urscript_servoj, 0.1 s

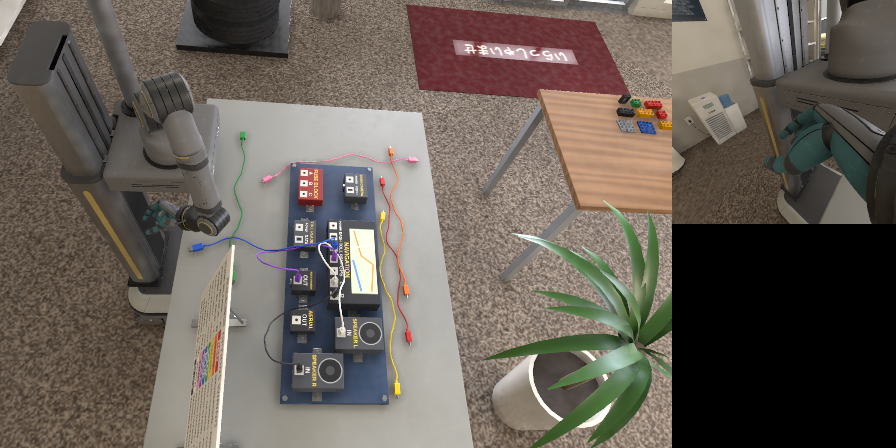R joints 62 36 1 125 146 -78 54, 26 -233 110, -76 -28 -59, -35 94 0, 19, tips 13 17 105, 12 61 105, 5 37 62. Torso joints 580. Base. Camera 383 -867 1184, 11 51 -85, 99 -4 11
servoj([1.0793, 0.6242, 0.0132, 2.1791, 2.5415, -1.3562, 0.9487])
rq_move(194)
set_thumb([0.013, 0.017, 0.105])
set_index([0.012, 0.061, 0.105])
set_middle([0.005, 0.037, 0.062])
set_torso([0.580])
set_base([0.000, 0.000, 0.0000])

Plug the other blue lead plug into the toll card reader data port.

servoj([1.0792, 0.6225, 0.0132, 2.1818, 2.5410, -1.3548, 0.9496])
rq_move(196)
set_thumb([0.012, 0.018, 0.104])
set_index([0.012, 0.062, 0.105])
set_middle([0.006, 0.037, 0.062])
set_base([0.004, -0.001, -0.0278])
